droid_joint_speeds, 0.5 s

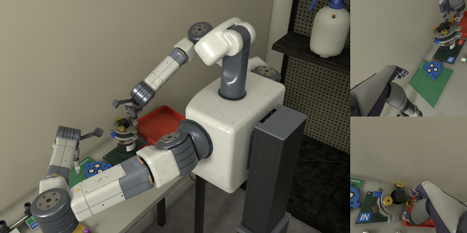R joints 96 19 -113 106 55 -85 119, 538 -54 177, 0 0 -100, 91 -42 0, 18, tips 15 26 124, 14 75 126, 6 44 75, -10 40 66, -22 39 60. L joints 65 70 -75 117 62 -52 28, 520 261 190, 0 0 -100, -91 41 0, 96, tips 15 12 123, 21 -106 124, 4 -106 125, -13 -107 122, -28 -104 102. Torso joints 762. Base. Camera -473 859 1227, 52 -60 -61, -76 -65 -1

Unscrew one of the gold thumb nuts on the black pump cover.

[0.03, 0.12, -0.05, -0.03, -0.01, 0.11, -0.11, 0.84, 0.000, 0.000, 0.000, 0.001, -0.001, 0.000, 0.000, 0.000, 0.000, 0.000, 0.000, 0.000, 0.000, 0.000, 0.000, 0.01, -0.01, 0.00, 0.00, 0.00, -0.02, 0.00, 0.00, 0.000, 0.000, 0.000, 0.000, 0.000, 0.000, 0.000, 0.000, 0.000, 0.000, 0.000, 0.000, 0.000, 0.000, 0.000, -0.003, 0.000, 0.000, 0.000]
